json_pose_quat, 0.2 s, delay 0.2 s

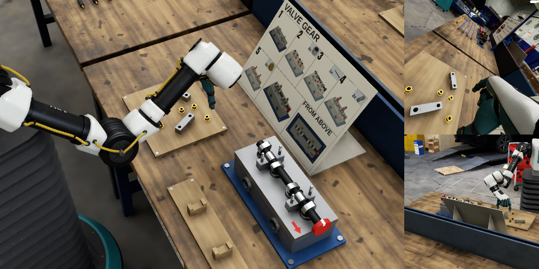R 560 -258 107, 7 7 -100, 43 90 9, 57, tips 15 -2 124, 15 96 125, 6 44 74, -10 40 66, -21 39 60. Base. Camera -161 -1059 1197, 43 48 -76, 75 -66 0
{"arm": {"position": [0.560, -0.258, 0.107], "rotation": [0.026, 0.222, 0.974, 0.041], "gripper": 0.057, "thumb": [0.015, -0.002, 0.124], "index": [0.015, 0.096, 0.125], "middle": [0.006, 0.044, 0.074], "ring": [-0.010, 0.040, 0.066], "little": [-0.021, 0.039, 0.060]}, "base": [0.000, 0.000, 0.000]}

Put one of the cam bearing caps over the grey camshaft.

{"arm": {"position": [0.560, -0.212, 0.089], "rotation": [0.013, 0.063, 0.998, 0.019], "thumb": [0.016, -0.003, 0.124], "ring": [-0.011, 0.040, 0.066], "little": [-0.020, 0.039, 0.059]}}
